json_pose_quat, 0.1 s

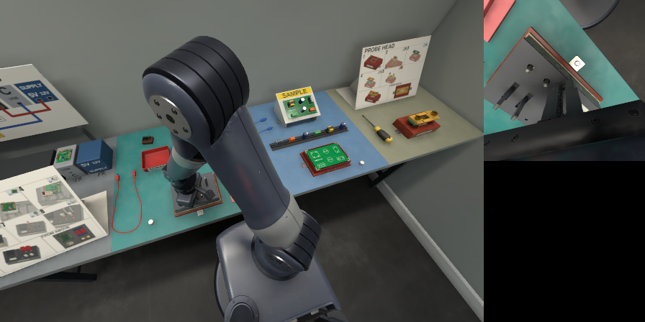R 312 219 58, 0 0 -100, -89 46 0, 8. Base. Head -17 57. Camera 8 134 732, 52 -16 -84, -30 -95 0
{"arm": {"position": [0.312, 0.219, 0.058], "rotation": [0.002, -0.521, 0.853, 0.000], "gripper": 0.008}, "base": [0.000, 0.000, 0.000], "head": [-0.303, 0.994]}

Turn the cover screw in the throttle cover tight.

{"arm": {"position": [0.312, 0.219, 0.059], "rotation": [0.001, -0.309, 0.951, -0.001], "gripper": 0.000}}
